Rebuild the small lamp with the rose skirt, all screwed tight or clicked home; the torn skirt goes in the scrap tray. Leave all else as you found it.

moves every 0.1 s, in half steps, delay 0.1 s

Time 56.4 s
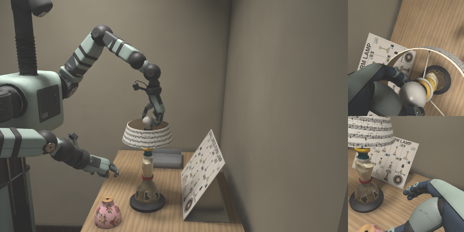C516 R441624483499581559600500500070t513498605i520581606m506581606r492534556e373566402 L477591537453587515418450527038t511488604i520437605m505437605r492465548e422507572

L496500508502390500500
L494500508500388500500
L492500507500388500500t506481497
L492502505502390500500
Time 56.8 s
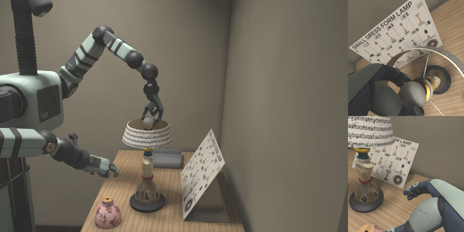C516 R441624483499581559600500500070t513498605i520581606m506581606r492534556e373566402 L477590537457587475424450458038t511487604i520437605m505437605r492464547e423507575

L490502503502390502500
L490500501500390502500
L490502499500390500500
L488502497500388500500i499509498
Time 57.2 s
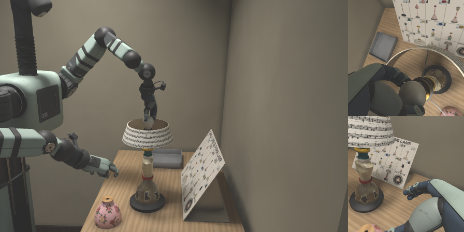C516 R441624483500581559600500500070t513498605i520581606m506581606r492534556e373566402 L476590538488587451479450416038t512487605i520436605m505437605r492464547e425509576

L488502495500388500500
L490502495500390502500
L492502494500388502500
L493502492500388500500e516518495
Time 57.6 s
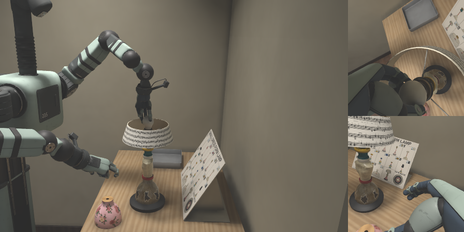C516 R441624483500581559600500500070t513498605i520581606m506581606r492534556e374566402 L475590537528587458548450428038t513487605i520436605m505437605r492464547e428512578

L494502492500390500500t502483496
L494502492500394500500e514516495
L496502492500410500500e512514497
L498502494500436500500
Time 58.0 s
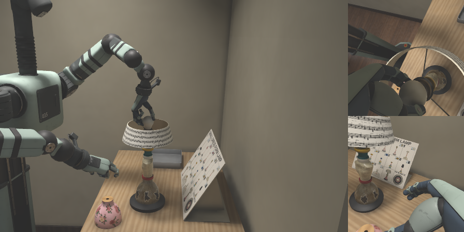C516 R441624483499581559600500500070t513498605i520581606m506581606r492534556e373566402 L475590537550586491585450484038t514487604i520436605m505437605r492464547e431516578

L498502498500466500500
Lt500482497
hold
hold
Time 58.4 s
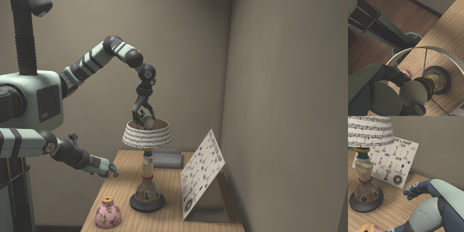C516 R441624483499581559600500500070t513498605i520581606m506581606r492534556e373565402 L475590537550587503586450504038t514487604i520436605m505437605r492464547e433517578

L498502500498506500500t500491499i499504499m500503499
L498502502498512500500t501500500i500499500m500500501
L498500502498526500500m500499500
L500500504500544500500t500501500i500499500m500499500
L500500508500574500500i500499500m500499500
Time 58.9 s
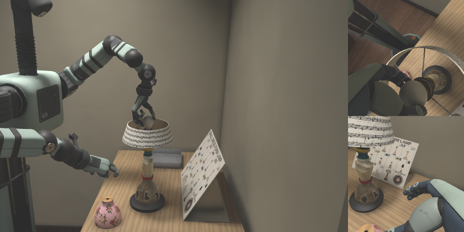C516 R441624483499581559600500500070t513498605i520581606m506581606r492534556e373565402 L475590537550587498586450496040t515489604i520435605m505437605r492464547e432517578

L501500510500598500500t499501500i500499500m500498500
L503500512498610500500t499504500i500496500m500494500
L505498510498610500500t499506500i500492500m500489500r500501504
L506498508498612500500t499505500m500491500r500502505
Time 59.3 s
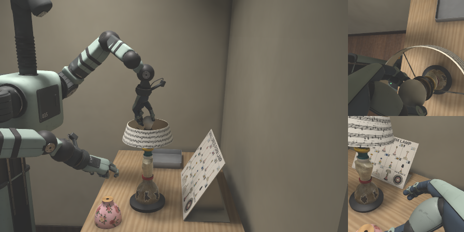C516 R441624483500581559600500500070t513498605i520581606m506581606r492534556e373565402 L475591537538587468566450444044t514490604i520432605m505434605r492464547e428512576

L506498506500612500500t499503500i500496500m500496500r500502506
L506498504500612500500t499501500r500501505
L506498502498610500500
L506500500498610500500r500500502
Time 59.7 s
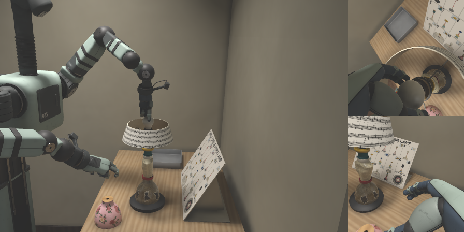C516 R441624483499581559600500500070t513498605i520581606m506581606r492534556e373565402 L476591537502587450503450413056t513495604i520426605m505426605r492466553e423508574

L506500500500612500500
L504498498500612500500r500500501
L504498494498610500500
L502498494498610500500
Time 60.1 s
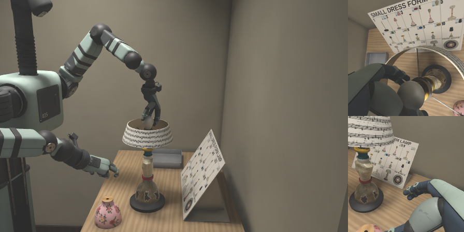C516 R441624483499581559600500500070t513498605i520581606m506581606r492534556e373565402 L476591537464587465438450439056t513495604i520426605m505426605r492466555e421506572

L500498496498612500500
L498498494498612500500
L496500494500610500500
L494500496500610500500
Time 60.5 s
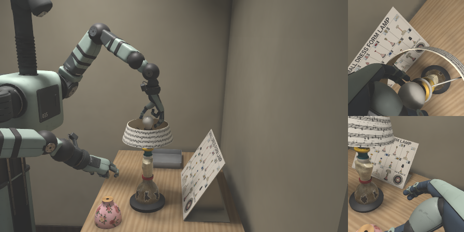C516 R441624483499581559600500500070t513498605i520581606m506581606r492534556e373565402 L477590536450587502413450505056t513495604i520426605m505426605r492466555e420505570

L494498496500610500500
L492498498498610500500
L490500497498612502500
L490498499500612502500
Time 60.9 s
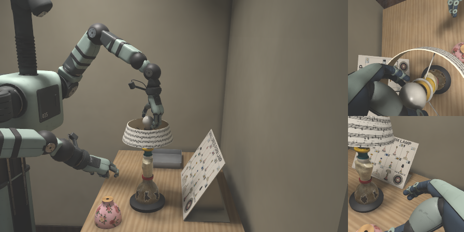C516 R441624483499581559600500500070t513498605i520581606m506581606r492534556e373565402 L476590536468587539444450566056t513495604i520426605m505426605r492466555e420506566

L490498501500610500500
L490498503498612500500
L488500505498612500500
L490498507500610500500
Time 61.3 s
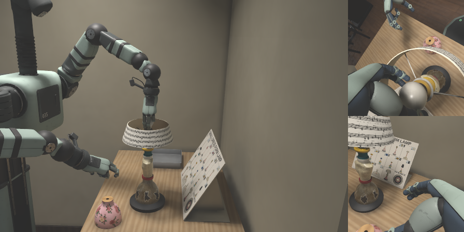C516 R441624483499581559600500500070t513498605i520581606m506581606r492534556e373565402 L476590536507587550512450586056t513495604i520426605m505426605r492466555e419506562

L492498507500610500500
L493498510500612500500
L493500510500610502500
L495500510500612502500
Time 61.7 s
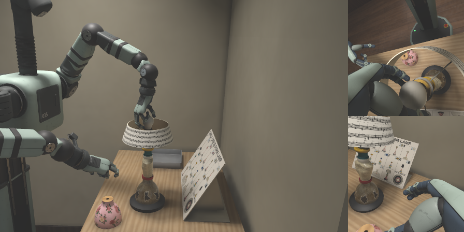C516 R441624483499581559600500500070t513498605i520581606m506581606r492534556e373565402 L475590536542586529571450549056t513495604i520426605m505426605r492466555e416506556

L497500512500608500500e489502479
L497498510498588500500e490496493
L498498508498564500500e496498500
L500498506500534500500
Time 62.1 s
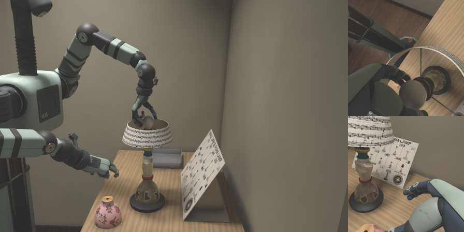C516 R441624483499581559600500500070t513498605i520581606m506581606r492534556e374565402 L475590536550587492585450487056t513495604i520426605m505426605r492466555e413506552

hold
L500500502500502500500
L498500502
Lt500498500i500503500m501502500
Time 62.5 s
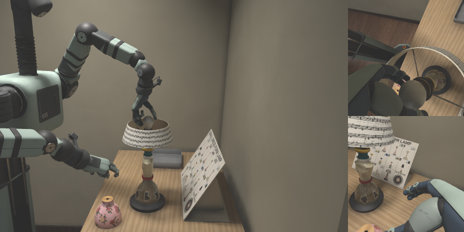C516 R441624483499581559600500500070t513498605i520581606m506581606r492534556e374566402 L475590537548587485582450473056t513495604i520426605m505426605r492466555e412506551

L496498504500498500500t500495500i500506500m501505500
L498500504500496500500i500506500
L498500502500496500500t499495500i500506500m500505500
L498500502500496500500t499495500i500505500m500505500
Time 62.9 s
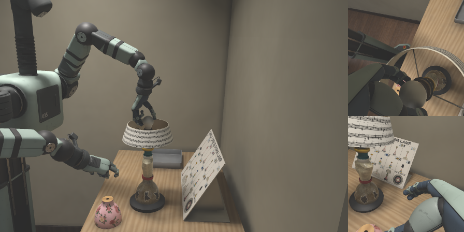C516 R441624483500581559600500500070t513498605i520581606m506581606r492534556e374566402 L475590537548587485583450474049t513492604i520431605m506430605r492466555e412506551

L498498502i500505500m500505500
L498498502500498500500t500496500i500500501m500505500
L498498502500496500500t500501500i500499500m500505500
L498498502500494500500t501495499i499503499m500503499
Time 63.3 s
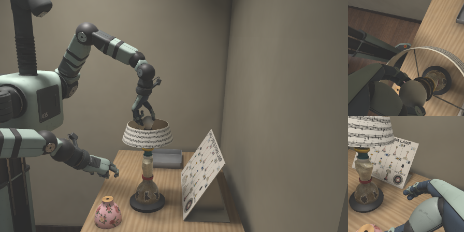C516 R441624483499581559600500500070t513498605i520581606m506581606r492534556e374566402 L475590537548587487583450476041t512488605i520434605m506435605r492466555e412506551

L498500502498480500500t501488498i499507499m499505498r500500498
L498500500498462498500t501482497i499509499m499508497
L498500496500430498500r500500497
L498498494500404500500t502483497i499509499m500509498
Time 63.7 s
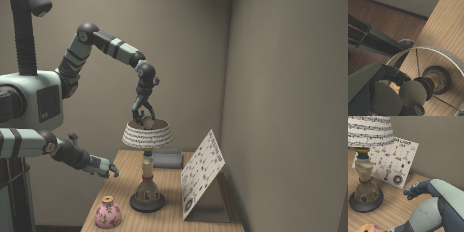C516 R441624483499581559600500500070t513498605i520581606m506581606r492534556e374566402 L475591537550587494586450490038t512487604i520435605m505436605r492466554e413505553

L500498494500392500500r500500498
L502500494500388500500r500500498
L502500494500388498500r500500498
L502500496500388498500
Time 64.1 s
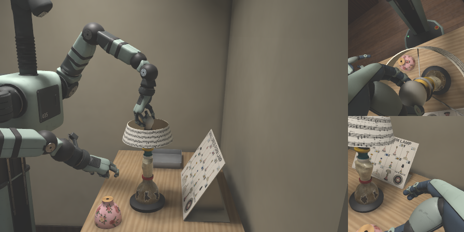C516 R441624483499581559600500500070t513498605i520581606m506581606r492534556e373566402 L475590536540587530570450552038t512487604i520436605m505436605r492466552e417506560

L504500496500390500500r500500498e518506529
L506500498500388500500
L506498500502388500500
L504498502502390498500m500507498r500499498
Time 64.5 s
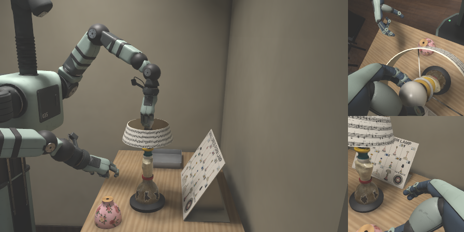C516 R441624483499581559600500500070t513498605i520581606m506581606r492534556e373566402 L476590536505587549509450586038t512487604i520437605m505437605r492466549e420506566

L504500502502390498500
L504500504500388498500
L504500506500388500500
L502498506502390500500t505481497r500499499
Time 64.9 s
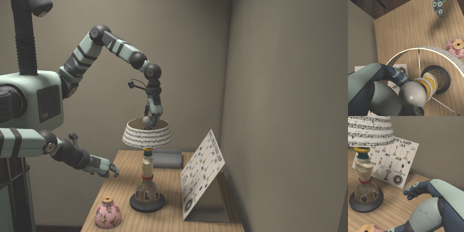C516 R441624483499581559600500500070t513498605i520581606m506581606r492534556e373566402 L476590536467587537442450564038t510488604i520437605m505437605r492465548e421506570

L500500506502390500500
L498500508502388500500
L496500508500390500500
L494500506502390500500
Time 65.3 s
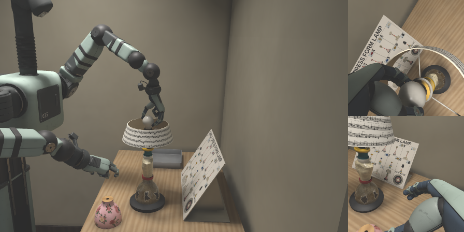C516 R441624483499581559600500500070t513498605i520581606m506581606r492534556e373566402 L477590537450587500413450501038t510487604i520437605m505436605r492464547e422507573

L494500506502388500500e513510509
L492500504502388500500
L490500503500390500500
L490500501500390500500t506482497
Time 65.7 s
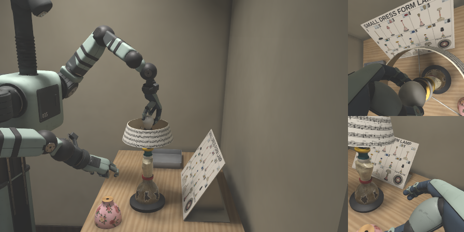C516 R441624483500581559600500500070t513498605i520581606m506581606r492534556e373565402 L476590537466587464441450437038t510487604i520436605m505436605r492464547e424508575

L490502499500390502500
L490502497500388500500
L490502495500388500500
L490502495500388500500
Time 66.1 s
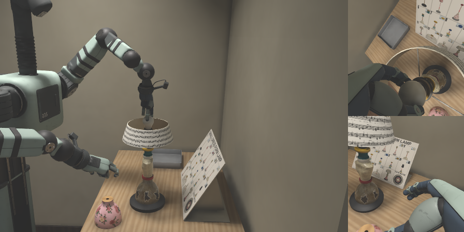C516 R441624483500581559600500500070t513498605i520581606m506581606r492534556e374565402 L476590538504587450506450414038t512486604i520435605m505436605r492464547e426510577

L492502494500388502500e518520495
L492502494500388502500e514518493
L492502494500390500500e512516495
L494502494500394500500t501483497e514518499
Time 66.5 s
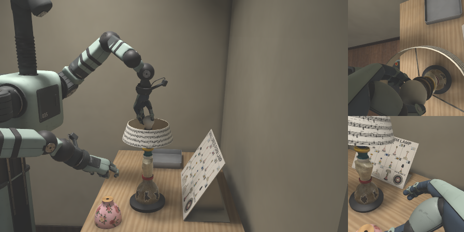C516 R441624483499581559600500500070t513498605i520581606m506581606r492534556e374566402 L475590537539587470568450447038t515486605i520435605m505436605r492464547e430514577

L496502494500412500500
L498500496500436500500
L498498498500466500500t500482497
L498496500
